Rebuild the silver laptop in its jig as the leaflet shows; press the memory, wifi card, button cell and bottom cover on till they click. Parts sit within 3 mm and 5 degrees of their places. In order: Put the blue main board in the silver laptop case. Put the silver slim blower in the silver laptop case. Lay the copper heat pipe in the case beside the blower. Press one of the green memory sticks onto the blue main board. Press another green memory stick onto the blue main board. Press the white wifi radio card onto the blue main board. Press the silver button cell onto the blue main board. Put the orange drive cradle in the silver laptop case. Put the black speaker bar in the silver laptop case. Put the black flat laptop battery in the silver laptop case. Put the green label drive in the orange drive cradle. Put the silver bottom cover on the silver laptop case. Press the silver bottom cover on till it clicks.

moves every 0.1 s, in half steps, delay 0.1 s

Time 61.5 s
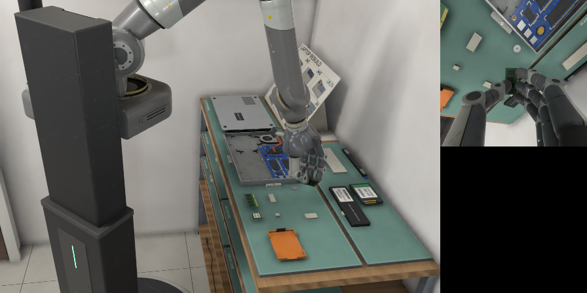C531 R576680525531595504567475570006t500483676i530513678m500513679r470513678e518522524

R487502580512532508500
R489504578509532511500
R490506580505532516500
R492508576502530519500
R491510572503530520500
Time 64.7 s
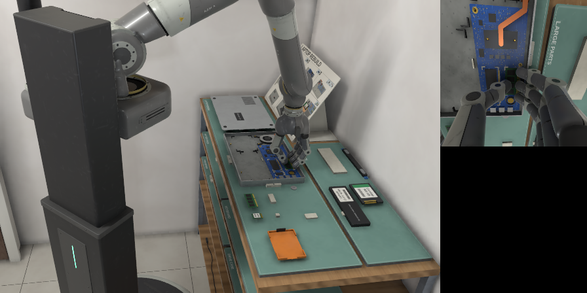C531 R570694567505600502599494516007t500483676i530513678m500513679r470513678e526539538

R500498500
R500496500
hold
hold
hold
Rt500520491i500490496m500489495r500490496
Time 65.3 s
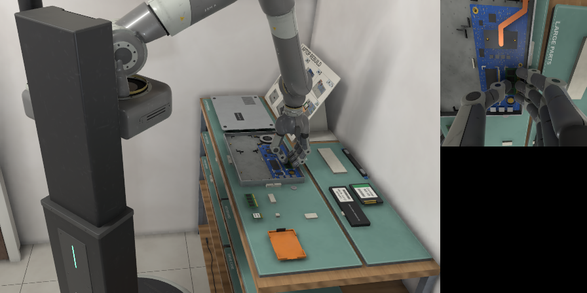C531 R570693567506600501599494516006t500483676i530513678m500513679r470513678e526538538

Rt500510495i500496497m500496497r500496497
Rt500499499i500503499m500503499r500503499
Rt500495500i500506500m500506500r500506500
Ri500506500m500506500
hold
Ri500501500
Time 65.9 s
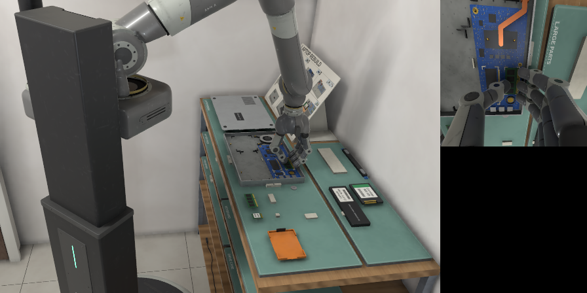C531 R570693567506600501599494516014t500481676i530518678m500518678r470518678e526538538

hold
hold
Rm500499500
R495488494
R487466484502500496500
R474456464504500486500
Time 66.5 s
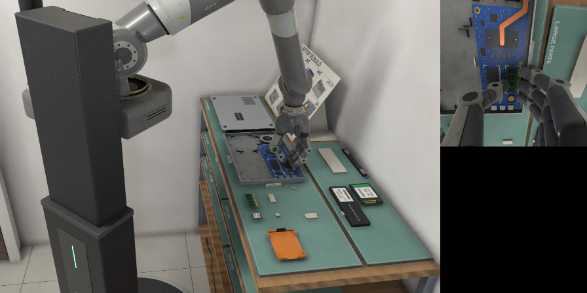C531 R570691566506600502599494516017t500479676i530519678m500519678r470519678e525537538

R457462440508500478500
R443470426510500477500
R440476420506500479500
R442482418502500486500
R443488420498500494500
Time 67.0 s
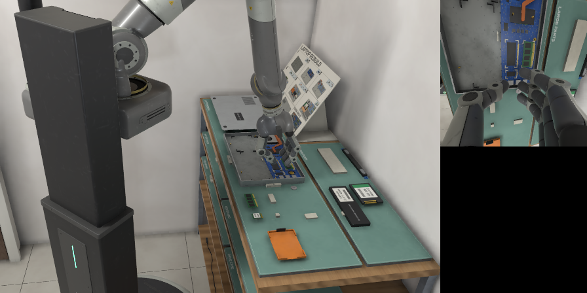C531 R557682548525597508595474515017t500479676i530519678m500519678r470519678e514521538

R442494418496500498500
R442500418494500499500
R443506420493500501500
R443510420493502501500e508510501
R451512429496502501500e511514501
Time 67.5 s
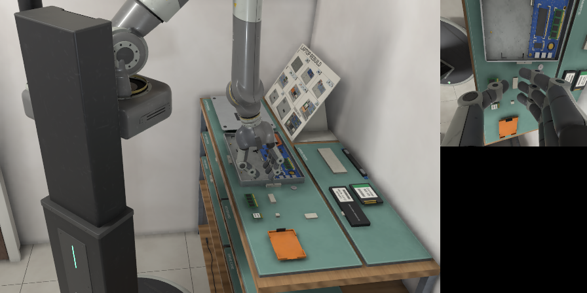C531 R541681526527596504595473516017t500479676i530519678m500519678r470519678e511517536

R460510445496500501500e512514498
R474506464496500501500
R489502486
hold
hold
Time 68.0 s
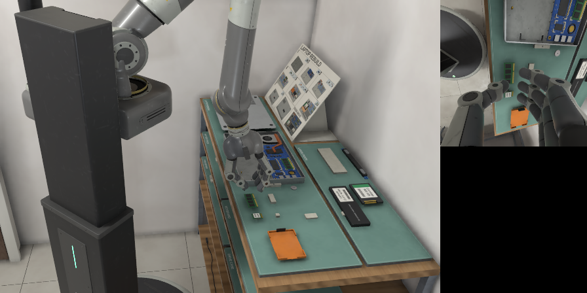C531 R533683515527596502595474516017t500479676i530519678m500519678r470519678e513520535

hold
R506512501499500508500
R508522501499500518500
R510526500499500524500
R509526498499500524500
